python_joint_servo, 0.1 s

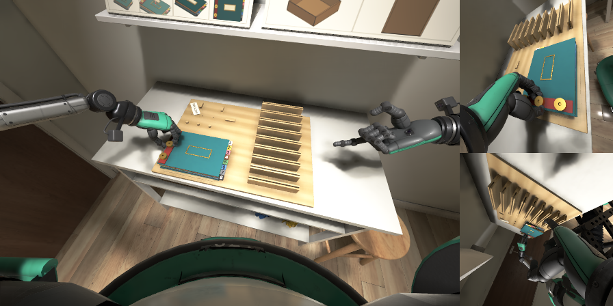R joints -11 52 25 103 -57 87 -65, 401 -306 238, 32 91 27, -7 31 -95, 56, tips 17 21 106, 26 143 97, 6 40 64, -10 38 59, -21 38 54. L joints 87 69 -105 104 110 -40 -47, 447 223 67, 0 0 -100, -39 92 0, 19, tips 15 -28 125, 24 -62 126, 6 -63 126, -10 -40 66, -21 -39 60. Torso joints 303. Base. Head 1 52. Camera 103 2 526, 55 1 -83, 2 -100 0
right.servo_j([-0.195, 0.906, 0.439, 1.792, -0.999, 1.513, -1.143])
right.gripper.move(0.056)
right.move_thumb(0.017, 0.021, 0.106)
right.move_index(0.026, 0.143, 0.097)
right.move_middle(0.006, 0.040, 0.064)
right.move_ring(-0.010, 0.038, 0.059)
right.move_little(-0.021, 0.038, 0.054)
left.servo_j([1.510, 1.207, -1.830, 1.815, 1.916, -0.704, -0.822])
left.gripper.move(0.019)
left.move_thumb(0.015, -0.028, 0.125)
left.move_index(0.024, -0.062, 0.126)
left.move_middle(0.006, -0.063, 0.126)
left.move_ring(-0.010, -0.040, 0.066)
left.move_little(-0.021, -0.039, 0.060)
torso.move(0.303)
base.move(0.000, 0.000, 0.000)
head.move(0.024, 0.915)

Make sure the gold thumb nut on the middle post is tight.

right.servo_j([-0.196, 0.905, 0.440, 1.794, -0.999, 1.513, -1.142])
right.move_middle(0.005, 0.040, 0.065)
right.move_ring(-0.010, 0.038, 0.060)
right.move_little(-0.020, 0.037, 0.054)
left.servo_j([1.510, 1.208, -1.830, 1.815, 1.917, -0.704, -0.824])
left.gripper.move(0.003)
left.move_thumb(0.016, -0.043, 0.121)
left.move_index(0.022, -0.054, 0.123)
left.move_middle(0.006, -0.057, 0.123)
left.move_ring(-0.010, -0.040, 0.065)
head.move(0.025, 0.914)
